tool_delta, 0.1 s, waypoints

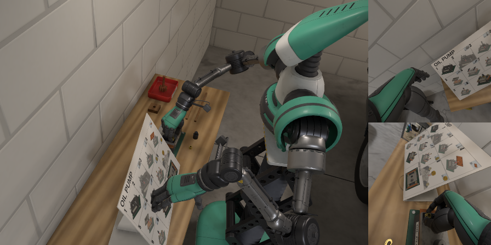R 66 1044 1057, 1 100 0, -66 1 -75, 2, tips 15 35 124, 16 60 125, 6 44 72, -10 40 64, -21 39 58. L 69 790 554, 0 100 0, 100 0 -9, 96, tips 15 12 123, 21 -106 124, 4 -106 125, -13 -107 122, -28 -104 102. Base. Camera 1132, 7 67 74, 99 -11 0

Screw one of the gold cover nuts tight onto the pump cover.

R499502499499499538499t500499500i500500500m500500501r500500501l500500500 L500500500500500500500 B500500500
